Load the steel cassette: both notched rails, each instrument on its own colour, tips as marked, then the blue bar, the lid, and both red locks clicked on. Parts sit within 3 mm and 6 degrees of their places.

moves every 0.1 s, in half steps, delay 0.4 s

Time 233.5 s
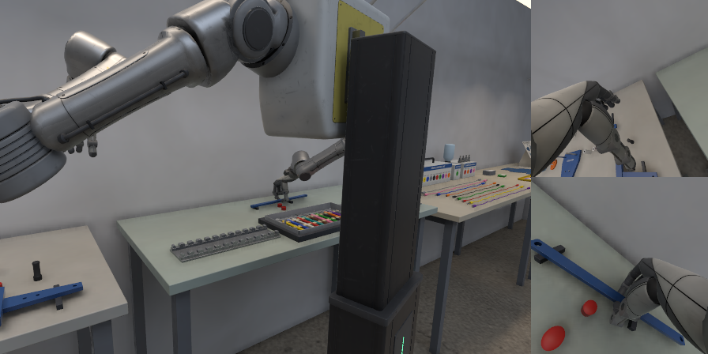C511 R519597624500600500437500577004t517536622i518565624m507547571r489545563e601505562 L388519446500600500576500435104t509510633i525388635m506387635r489387631e415510351

R500450497t500507498
R500470497t500507498e501474512
R499486498t500507497
R502494499t500508497
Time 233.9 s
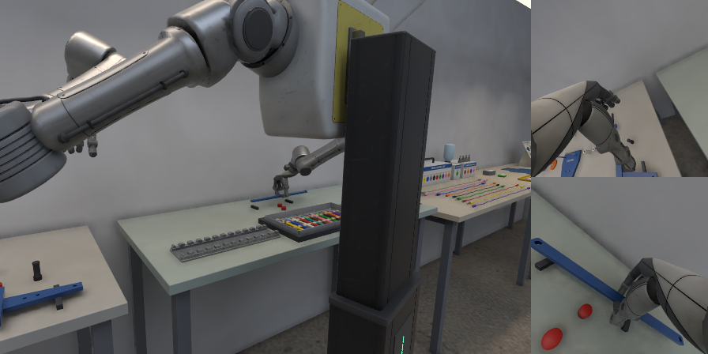C511 R519590624500600500437500577005t517536622i518566624m507548568r489546560e603500564 L388519446500600500576500435104t509510633i525388635m506387635r489387631e415510351

Rt500507498
Rt500507498
Rt500507498
R502496496t500507498
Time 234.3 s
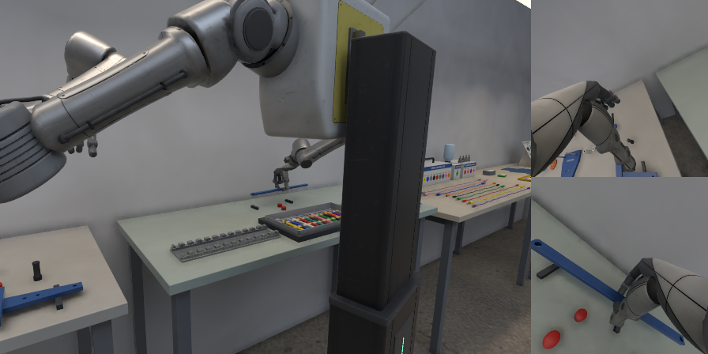C511 R519583624500600500437500577005t517536622i518566624m507549568r489546560e605494565 L388519446500600500576500435104t509510633i525388635m506387635r489387631e415510351

R504488489t500507498
R509482475499502498500t500508497
R523484449t500508497
R536490423499502498500t500508497
